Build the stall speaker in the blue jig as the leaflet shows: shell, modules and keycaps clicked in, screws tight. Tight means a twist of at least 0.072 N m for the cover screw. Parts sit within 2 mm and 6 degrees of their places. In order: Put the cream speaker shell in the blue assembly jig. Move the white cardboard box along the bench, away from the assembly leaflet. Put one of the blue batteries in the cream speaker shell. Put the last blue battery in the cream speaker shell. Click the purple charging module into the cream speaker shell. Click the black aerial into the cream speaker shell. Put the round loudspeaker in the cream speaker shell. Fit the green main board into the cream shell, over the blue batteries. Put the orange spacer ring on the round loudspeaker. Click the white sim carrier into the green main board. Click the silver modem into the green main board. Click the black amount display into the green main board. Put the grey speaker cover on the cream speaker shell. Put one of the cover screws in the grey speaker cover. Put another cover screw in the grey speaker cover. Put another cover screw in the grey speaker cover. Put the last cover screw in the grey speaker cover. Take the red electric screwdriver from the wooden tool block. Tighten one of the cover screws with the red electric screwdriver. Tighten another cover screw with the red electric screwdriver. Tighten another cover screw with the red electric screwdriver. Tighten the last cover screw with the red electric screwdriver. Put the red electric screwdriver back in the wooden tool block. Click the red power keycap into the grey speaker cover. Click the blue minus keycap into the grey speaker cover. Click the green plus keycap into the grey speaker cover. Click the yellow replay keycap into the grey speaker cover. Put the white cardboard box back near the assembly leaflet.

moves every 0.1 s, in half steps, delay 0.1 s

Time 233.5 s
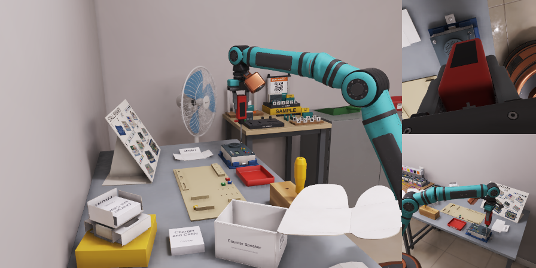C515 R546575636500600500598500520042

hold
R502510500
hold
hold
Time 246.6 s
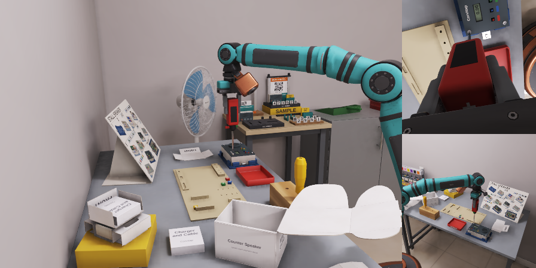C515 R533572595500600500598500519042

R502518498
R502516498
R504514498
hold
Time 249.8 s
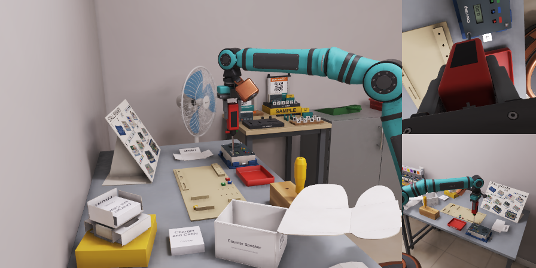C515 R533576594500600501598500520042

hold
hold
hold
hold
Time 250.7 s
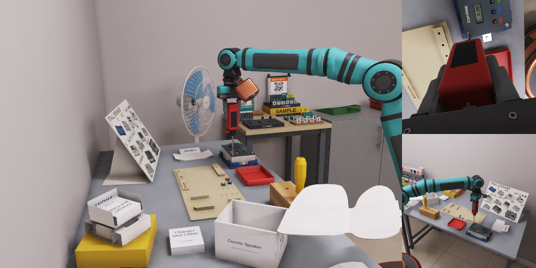C515 R533576595500600500598500521042

R502494498500486502500
R502492498
R502490498500492502500
hold
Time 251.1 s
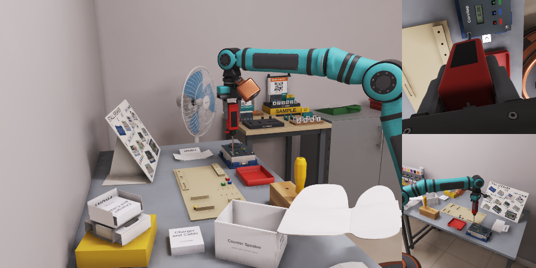C515 R533576595500600500596500527042

R502490498
hold
hold
hold
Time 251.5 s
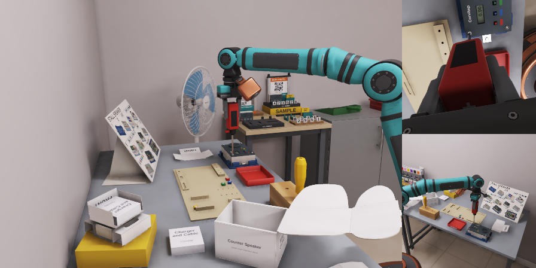C515 R533576594500600500596500527042

R506476488
R513460470
R525456431500502500500
R538468391
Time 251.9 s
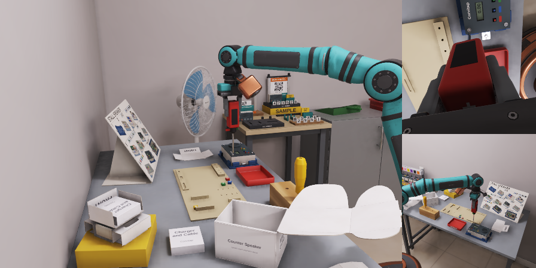C515 R534572591500600500596500527042

R549482359500504500500
R557488343
R560490335500504500500
R560492333498504500500
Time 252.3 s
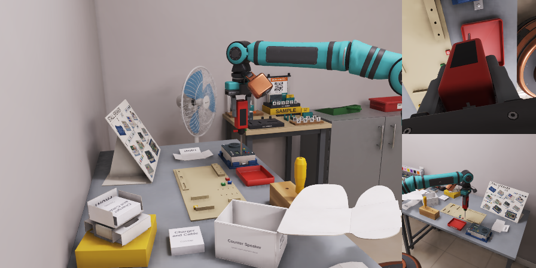C515 R540570571500600501597500526042

R560492331498504500500
R560494331498504500500
R560492331498504500500
R560492331498504500500
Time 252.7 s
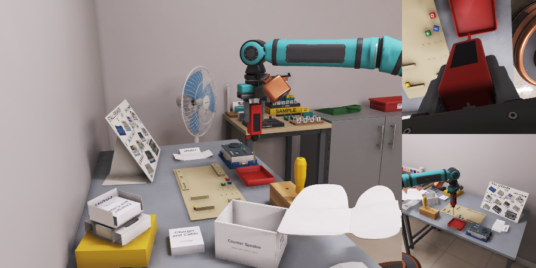C515 R551570542500600501597500523042

R560492331498504500500
R558492333498504500500
R555494339500504500500
R553494349
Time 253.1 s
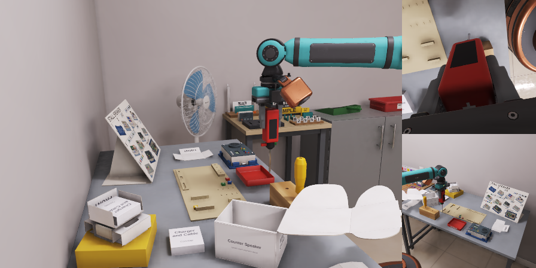C515 R560569516500600501598500521042

R545494373498502500500
R536494403498502500500
R521494440
hold
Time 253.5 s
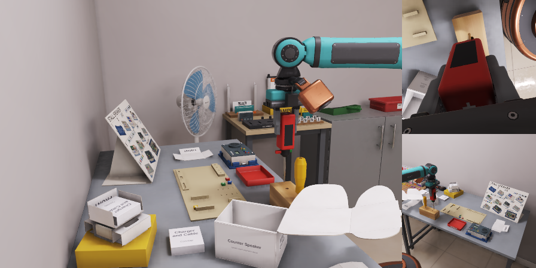C515 R565569500500600501598500520042

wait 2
R502496498
hold
R502500498
R502512498
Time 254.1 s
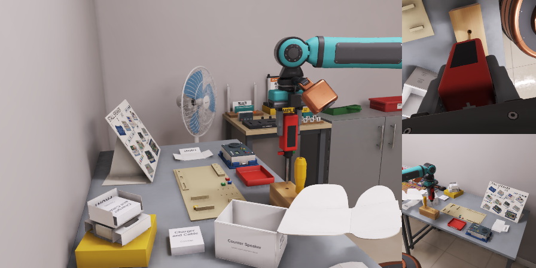C515 R566569497500600500598500519042

R502530498
R502550500
R502566500
R502572500
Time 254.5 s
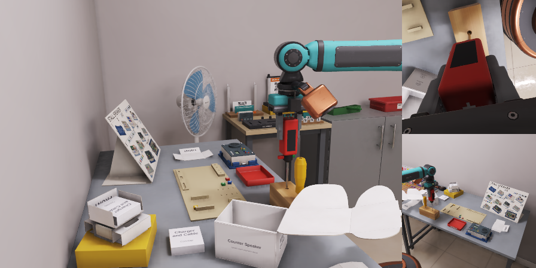C515 R566574497500600501598500519042

R502576500
R504562500
R504544500
R504524500
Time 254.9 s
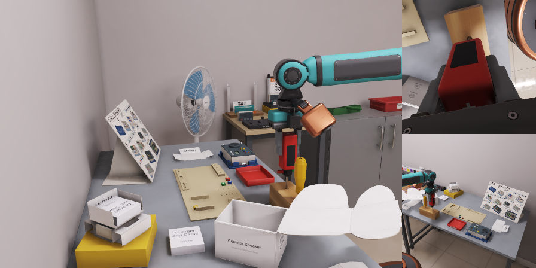C515 R566586497500600501598500519042

R502510498
hold
hold
hold
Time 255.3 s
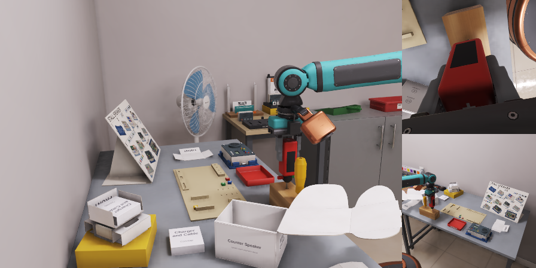C515 R566588497500600501598500519042

R502498500498500500518
hold
hold
hold
hold
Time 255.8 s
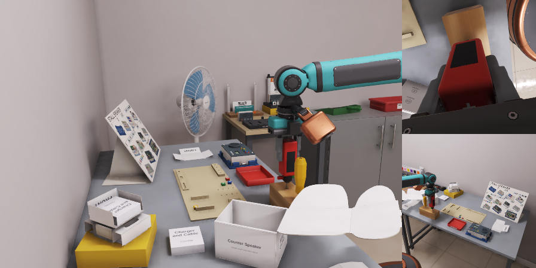C515 R566588497500600500598500519057

hold
hold
hold
hold
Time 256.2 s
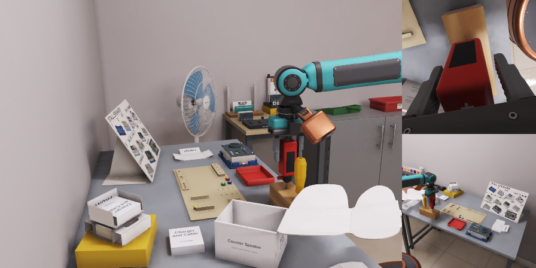C515 R566588497500600500598500519060

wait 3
R502476500
R502450500
R502410500
R502382502
R498358506
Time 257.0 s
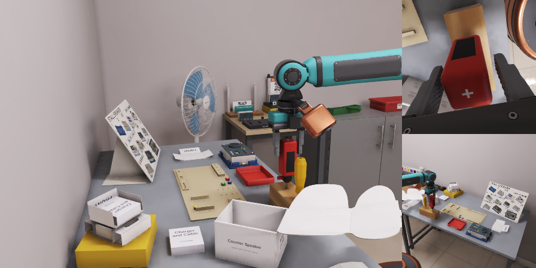C515 R566582497500600500598500519060

R492360516
R471414545
R450484575
R434548597500498500500
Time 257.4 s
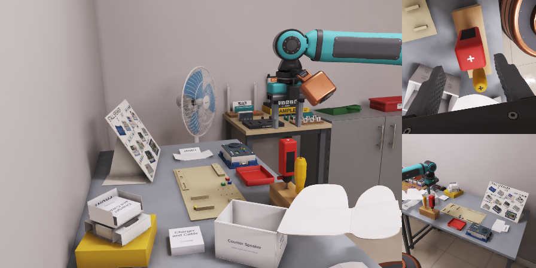C515 R564562501500600500598500519060

R428584602500498500494
R430600605502496500500
R432606605502498500494
R432608605502498500500
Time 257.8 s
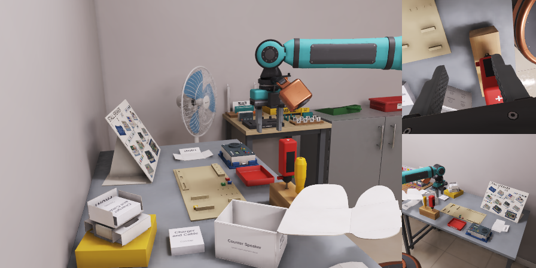C515 R553572514500600499598500521054

R432610603502498500495
R430610603
R430610603500496502495
R430608603
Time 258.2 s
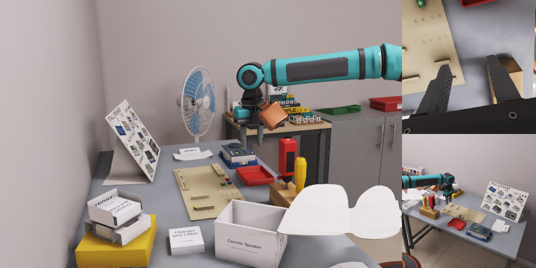C515 R542589530500600500598500522044

R432606603500496502496
R436602597
R442594589502498500490
R457582565
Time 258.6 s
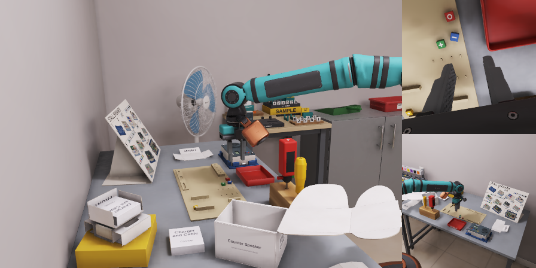C515 R531606547500600499597500524035

R471566543
R486542522
hold
hold
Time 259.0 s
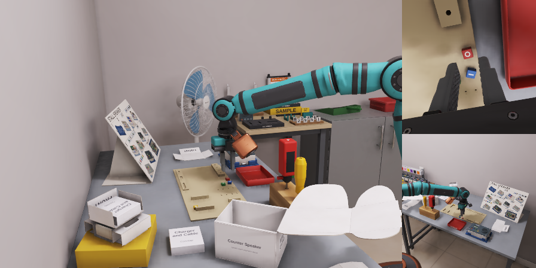C515 R524619556500600500597500524025

hold
hold
R502514498500496500500
R502530498
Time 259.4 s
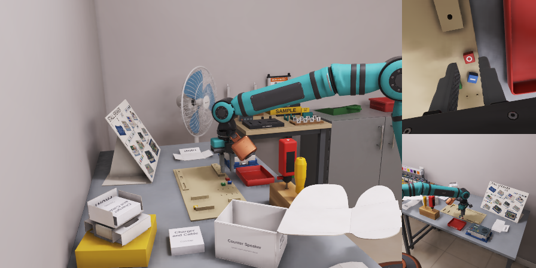C515 R524620556500600500597500524025

R502542498500494500500
R502542498
R504530498
hold
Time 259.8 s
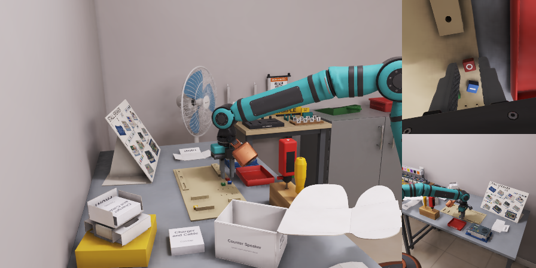C515 R524626556500600500596500527025

hold
R502498498500500500476
hold
hold
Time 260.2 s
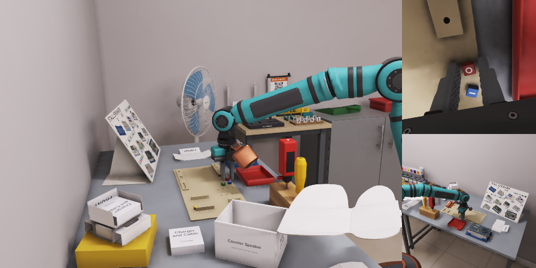C515 R524627556500600500596500527014

hold
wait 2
R506478506
R512460516
R527450547500502502500
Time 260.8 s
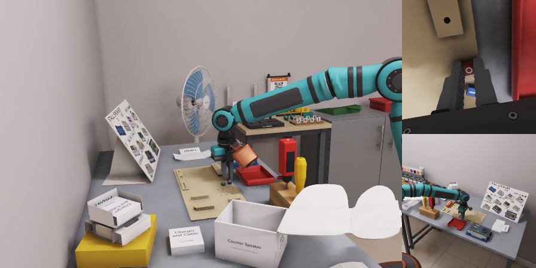C515 R525625557500600500596500527013

R542450577500504502500
R558456605500506500500
R565458621500506500500
R569458632502506500500
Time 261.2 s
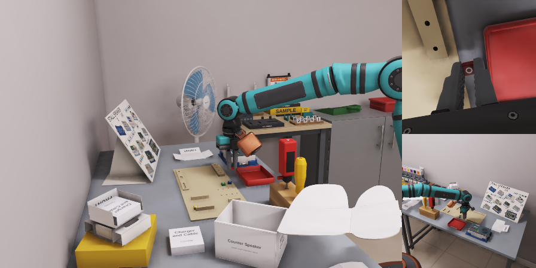C515 R532618571500600499597501525013

R571458634502506500500
R569462628502506500500
R562464615502506500500
R552472593
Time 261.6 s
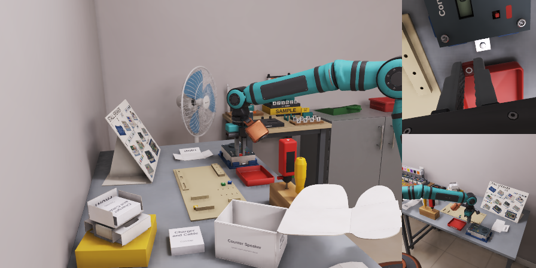C515 R541613589499600499598501522013

R538476571502504498500
R525484543
R514492522
hold
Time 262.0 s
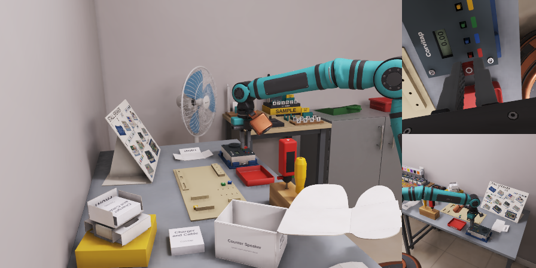C515 R546610600500600500598500520013

hold
hold
hold
R502512500
R502526500
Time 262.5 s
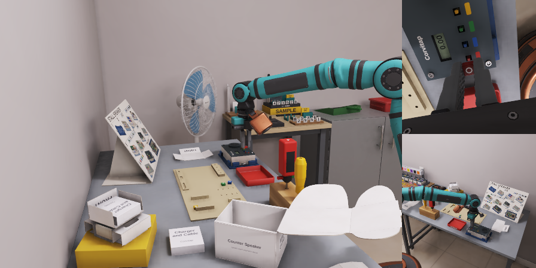C515 R547610601500600500598500520013

R502532500
R502528500
R502518498
hold
